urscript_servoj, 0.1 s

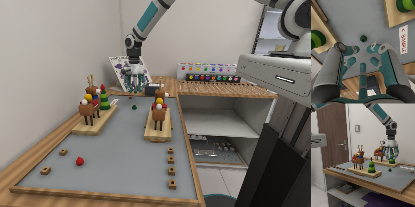R joints 31 54 80 0 46 46, 599 -320 998, -1 0 -100, 23 -97 -1, 40, tips 0 -28 146, 26 -8 146, 16 23 146, -17 22 147, -26 -8 146. Torso joints 860. Base. Camera 441 468 1249, 4 -92 -39, -100 -6 3
servoj([0.5371, 0.9403, 1.3968, 0.0016, 0.8113, 0.7960])
rq_move(191)
set_thumb([0.000, -0.028, 0.146])
set_index([0.026, -0.008, 0.146])
set_middle([0.016, 0.023, 0.146])
set_ring([-0.017, 0.022, 0.147])
set_little([-0.026, -0.008, 0.146])
set_torso([0.860])
set_base([0.000, 0.000, 0.0000])

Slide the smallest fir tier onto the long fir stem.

servoj([0.5213, 1.0222, 1.3738, 0.0041, 0.7459, 0.8091])
set_middle([0.017, 0.022, 0.147])
set_ring([-0.017, 0.023, 0.147])
set_little([-0.026, -0.009, 0.147])
set_base([0.000, 0.000, 0.0001])
